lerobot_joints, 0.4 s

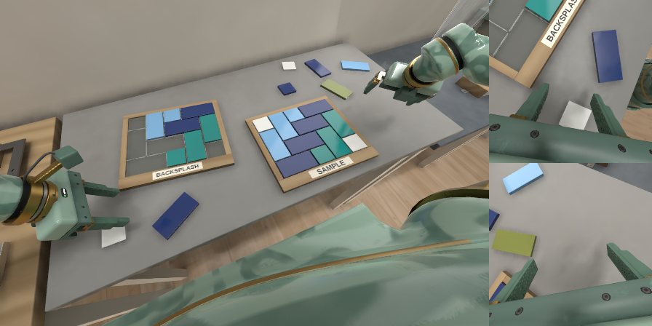R joints 103 102 -104 114 -146 78 46, 401 -595 76, 37 -37 -85, -73 -69 -1, 110. L joints 117 63 -125 136 -109 56 -24, 367 178 60, 8 -39 -92, -98 -19 0, 66. Torso joints 292. Base. Head -23 59. Camera 147 -26 451, 47 -20 -86, -39 -92 0
{"right_j1.pos": 103.1, "right_j2.pos": 101.9, "right_j3.pos": -104.2, "right_j4.pos": 114.4, "right_j5.pos": -146.4, "right_j6.pos": 78.0, "right_j7.pos": 46.3, "right_grip.pos": 100, "left_j1.pos": 117.5, "left_j2.pos": 62.6, "left_j3.pos": -124.7, "left_j4.pos": 135.9, "left_j5.pos": -108.9, "left_j6.pos": 56.3, "left_j7.pos": -23.7, "left_grip.pos": 60, "t1.pos": 292.1, "forward.pos": 0.0, "left.pos": 0.0, "turn_left.pos": 0.0, "pan.pos": -22.8, "tilt.pos": 59.3}

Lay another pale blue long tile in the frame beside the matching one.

{"right_j1.pos": 104.1, "right_j2.pos": 105.3, "right_j3.pos": -107.7, "right_j4.pos": 105.5, "right_j5.pos": -142.7, "right_j6.pos": 69.6, "right_j7.pos": 43.4, "right_grip.pos": 100, "left_j1.pos": 117.3, "left_j2.pos": 62.5, "left_j3.pos": -124.8, "left_j4.pos": 135.8, "left_j5.pos": -109.0, "left_j6.pos": 56.2, "left_j7.pos": -23.7, "left_grip.pos": 60, "t1.pos": 292.7, "forward.pos": -0.2, "left.pos": -0.1, "turn_left.pos": 0.0, "pan.pos": -22.7, "tilt.pos": 59.3}
